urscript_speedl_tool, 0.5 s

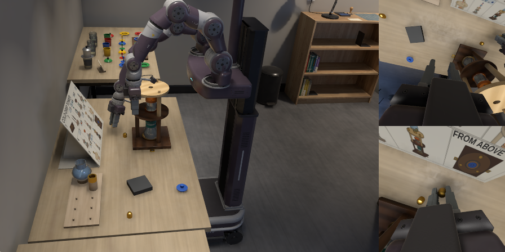R -357 1051 1700, -20 96 -17, -63 0 77, 21. L -199 794 1415, 1 100 0, -24 0 97, 34. Base. Camera 1103, 3 52 85, 100 -6 0

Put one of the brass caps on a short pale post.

speedl(in_tool([0.057, -0.014, -0.230, -0.01, -0.01, 0.00]), a=5) # right
rq_move(223) # right
speedl(in_tool([0.000, 0.000, 0.000, 0.00, 0.00, 0.00]), a=5) # left
rq_move(162) # left
set_base([0.000, 0.000, 0.000])
